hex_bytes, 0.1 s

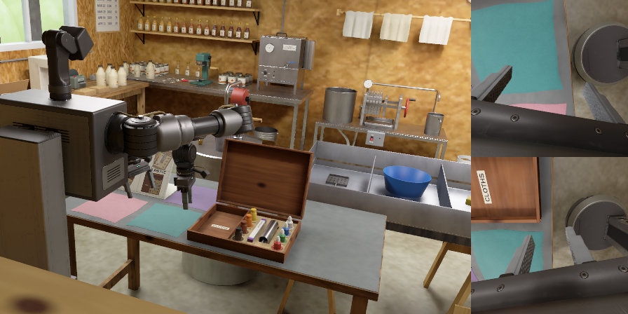R -143 744 1582, 9 100 -1, -14 0 -99, 49. L -351 759 1717, 28 95 -12, -64 9 -76, 110. Base. Camera 924, 2 32 95, 100 -6 0

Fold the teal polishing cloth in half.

8008008008008008008D97C08358428067EB71F000800800800
